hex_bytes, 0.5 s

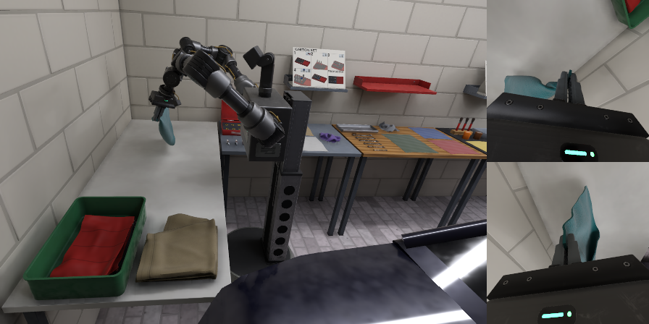R -432 454 1786, -33 93 -18, 93 35 12, 3. L -365 456 1248, -39 92 3, -74 -30 -60, 4. Base. Camera 1626, 3 46 89, 100 -7 0

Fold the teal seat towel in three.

80379680A82980380AFF37BF8787F57D07EA809F8A800800800
